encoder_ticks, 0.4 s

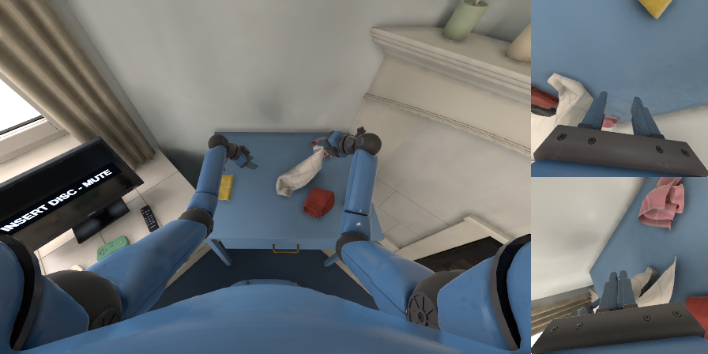R joints 13 20 99 32 -82 -152, 668 -233 387, 64 39 -66, -31 -66 -69, 5. L joints -4 31 65 31 -79 -63, 671 64 256, 25 -52 -82, 91 42 0, 44. Torso joints 679. Base. Head 0 56. Camera 101 0 987, 56 0 -83, 0 -100 0
2199,2281,3172,2416,1119,321,5,2003,2400,2784,2396,1155,1334,44,679,0,0,2048,2048,2688

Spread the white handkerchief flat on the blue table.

2228,2243,3156,2389,1154,322,0,2003,2400,2784,2396,1154,1334,44,679,0,0,2048,2048,2688
